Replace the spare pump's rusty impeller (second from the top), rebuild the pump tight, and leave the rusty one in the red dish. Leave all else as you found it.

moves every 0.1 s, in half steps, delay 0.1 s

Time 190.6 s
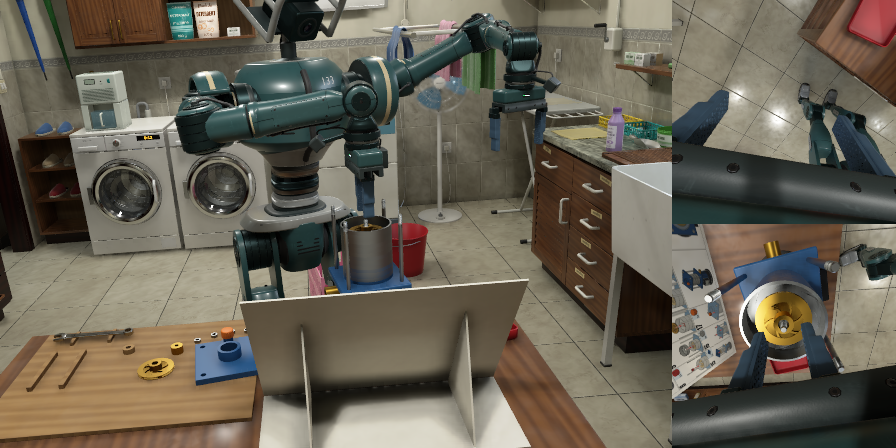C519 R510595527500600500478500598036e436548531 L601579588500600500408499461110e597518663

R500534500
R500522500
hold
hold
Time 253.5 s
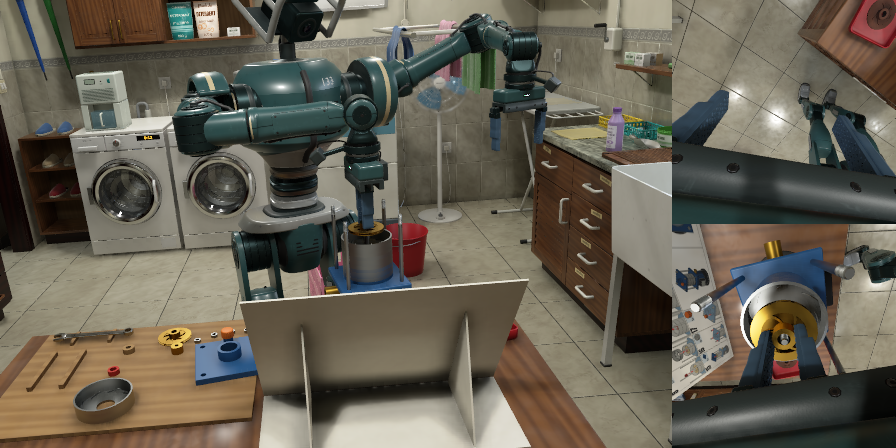C519 R510601526500600500477500597023e435548528 L601579589500600500409499460110e595518664

R500526500
R500524500
R500518500
R500512500
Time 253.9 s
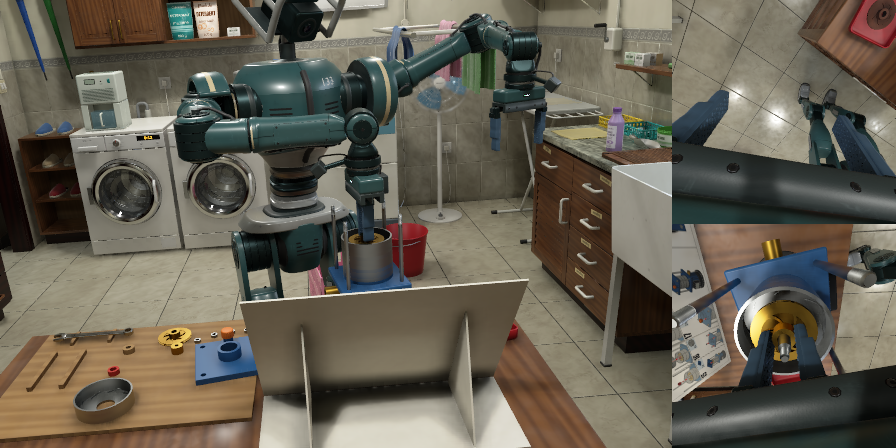C519 R510607526500600500477500597023e435551528 L601579589500600500409499460110e595518664

R500506500
hold
hold
R500502500500500500510
R500502500500500500509
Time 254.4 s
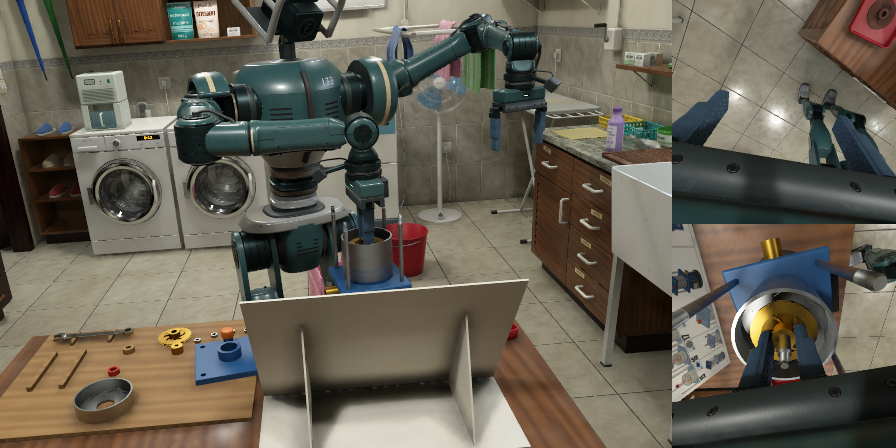C519 R510609526500600500476500597023e435552528 L601579589500600500409500460110e595518664

hold
hold
R500488500
R500466500
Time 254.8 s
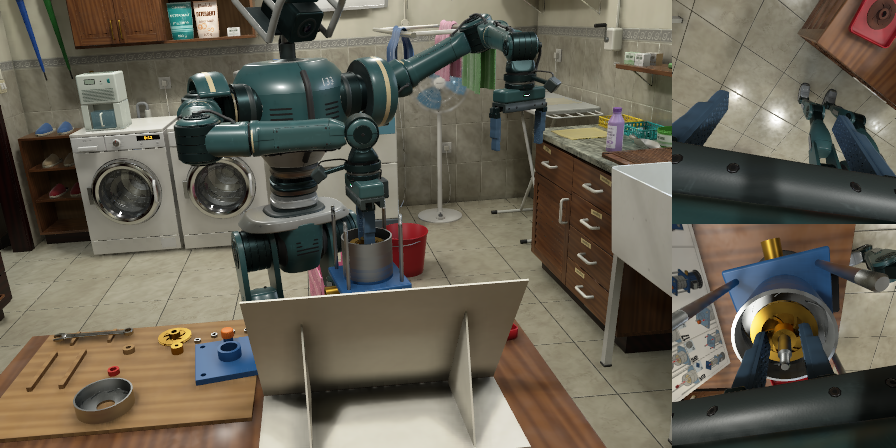C519 R510609526500600499476500597032e435552528 L601579589500600500409499460110e595518664

R493440498
R482420498
R459420495
R431438489
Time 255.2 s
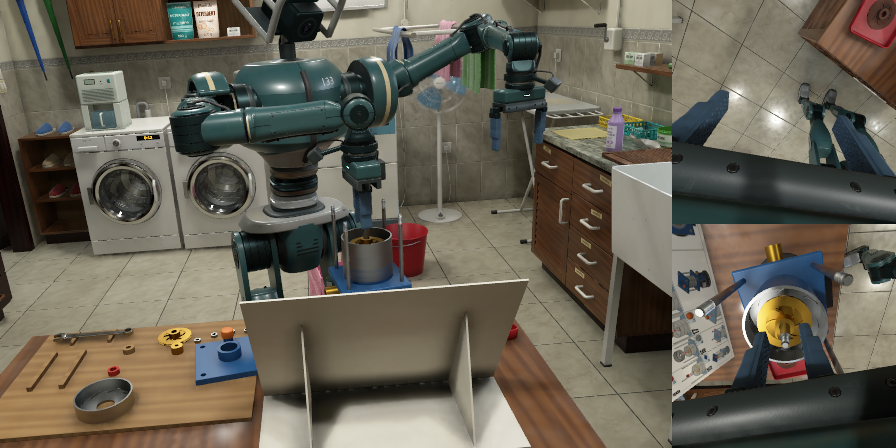C519 R508597526500600499477501597032e433546528 L601579589500600500409499460110e595518664

R408460483
R400480483
R398492484
R397498483e401498515
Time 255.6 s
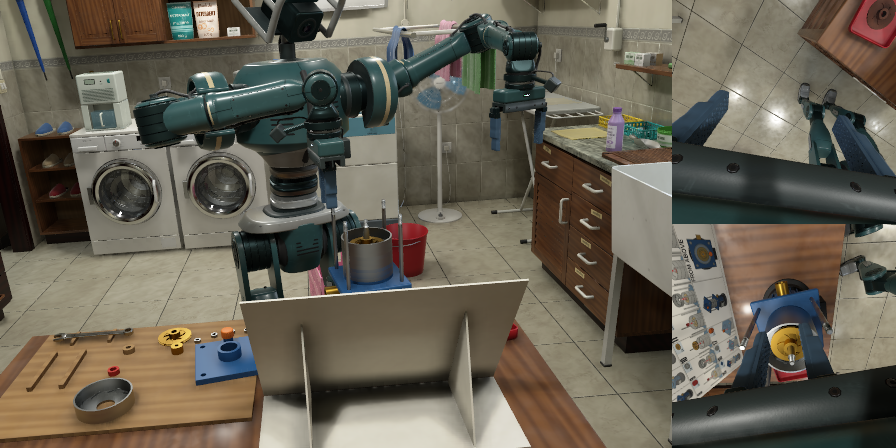C519 R490587523500600500477501597032e416543527 L601579589499600500409499460110e595518664

R397504483
R397512483
R401524484500502500500
R406536483
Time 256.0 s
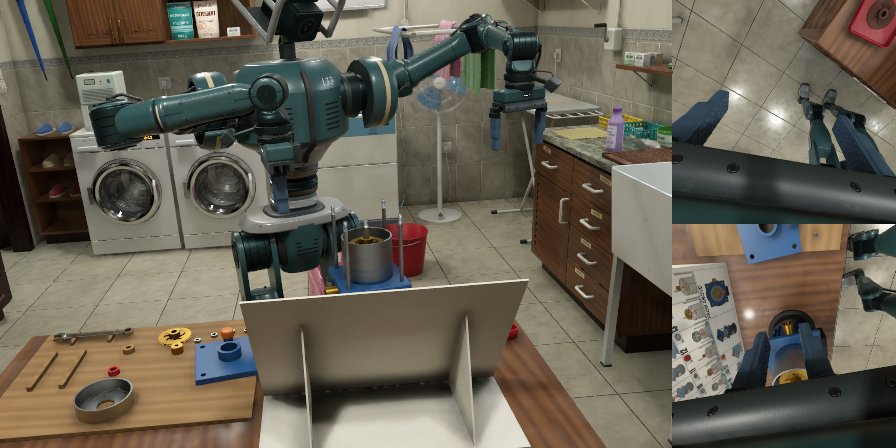C519 R468588520501600500477500597032e394544532 L601579589499600500409499460110e595518664

R410546484
R414556486500500503500
R418560484
R418560484
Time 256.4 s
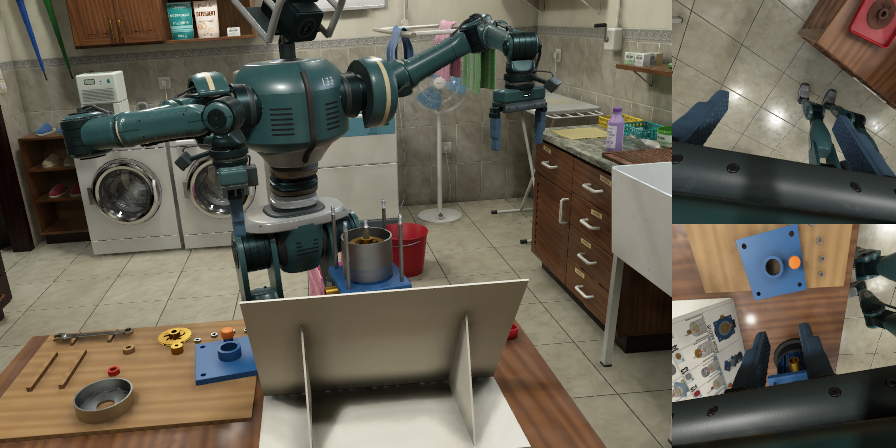C519 R448598516500600500477500597032e377549541 L601579589499600500409499460110e595518664

R417562486
R417562486500502500500
R417562486
R417562486
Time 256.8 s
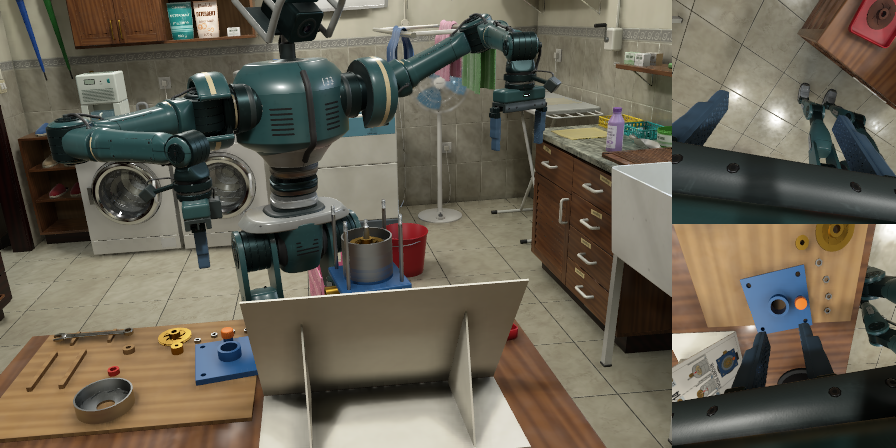C519 R430611513500600500478500597032e365553551 L601579589499600500409499460110e595518664

R420562486
R420562486
R418562487
R417560486
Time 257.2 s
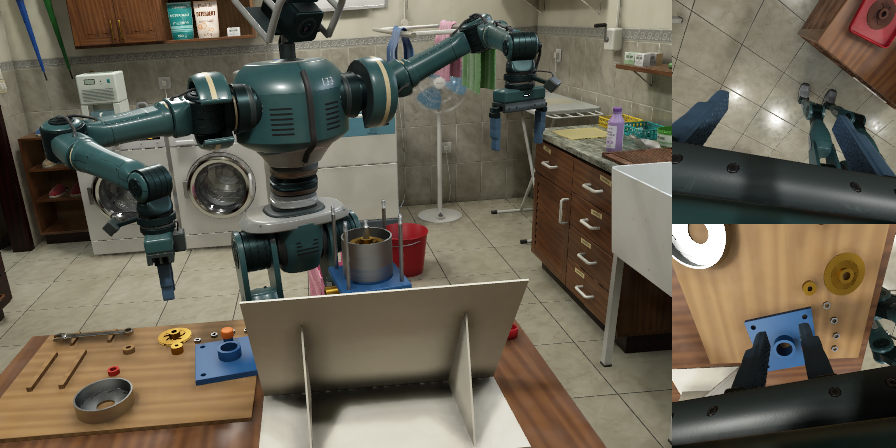C519 R411625511500600500478500598032e358554560 L601579589499600500409499460110e595518664

R418560484
R418562484
R421562487500502500500
R428562489
